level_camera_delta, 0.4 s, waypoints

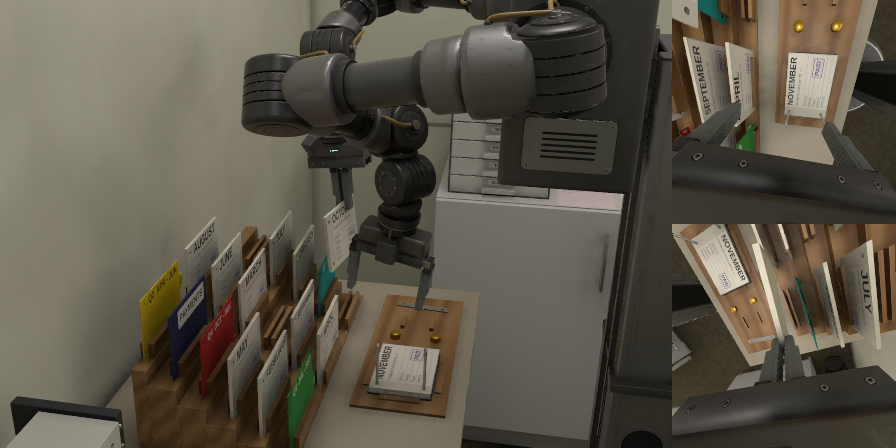R 16 583 1518, 11 99 -9, -93 13 34, 5. L 83 653 1288, -12 99 10, 92 15 -37, 110. Base. Camera 830, 0 38 92, 100 0 0

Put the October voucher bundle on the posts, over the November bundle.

R464477442478535472495 L430430501521537526500 B500500500
